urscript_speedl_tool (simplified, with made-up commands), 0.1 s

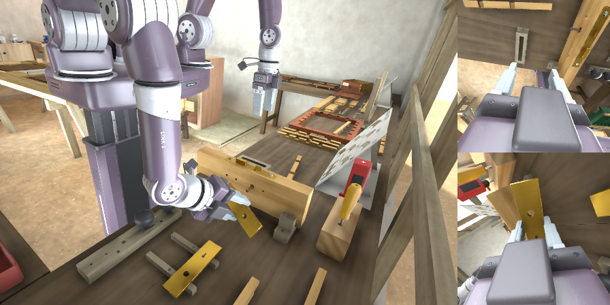R 50 387 464, 67 59 45, -57 80 -18, 41. L 133 226 784, 1 100 0, -57 0 -82, 68. Base. Camera 504, 3 45 89, 100 -7 0

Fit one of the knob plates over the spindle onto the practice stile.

right: speedl(in_tool([-0.056, -0.044, 0.040, 0.48, -0.42, -0.41]), a=5)
right: rq_move(170)
left: speedl(in_tool([0.000, 0.000, 0.000, 0.00, 0.00, 0.00]), a=5)
left: rq_move(70)
set_base([0.000, 0.000, 0.00])
